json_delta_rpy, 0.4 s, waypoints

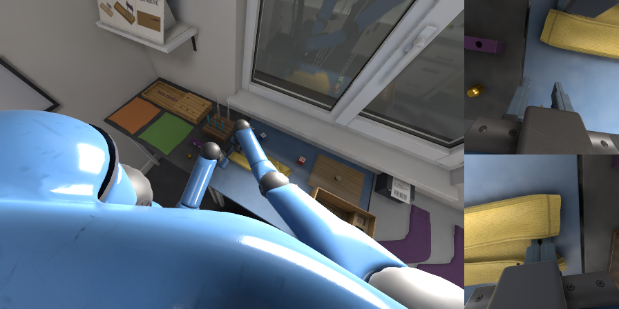R 533 131 15, 0 1 -100, 24 97 1, 5. L 399 185 64, 24 -6 -97, -24 -97 1, 37. Base. Camera 91 22 805, 45 16 -88, 33 -94 0

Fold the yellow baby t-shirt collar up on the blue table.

{"right": {"position": {"x": -2.4, "y": -5.1, "z": 6.7}, "rotation": {"roll": -0.1, "pitch": 0.3, "yaw": -0.7}, "grip": 0.07}, "left": {"position": {"x": 0.6, "y": 0.0, "z": -0.4}, "rotation": {"roll": 0.2, "pitch": 0.2, "yaw": 0.3}}, "base": {"forward": 0.1, "left": 0.2, "turn_left": 0.0}}
